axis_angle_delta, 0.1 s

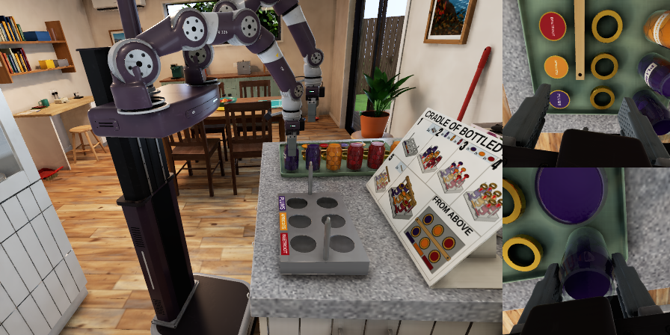R 399 174 90, -1 -1 -100, 19 -98 0, 57. L 466 323 181, 1 0 -100, 0 -100 0, 78. Base. Camera 512 -791 480, -25 87 -43, 97 25 -6

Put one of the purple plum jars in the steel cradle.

right position: 0.1 0.0 2.8; gripper: 4.7
left position: 0.0 0.0 0.0
base: 0.0 0.0 0.0
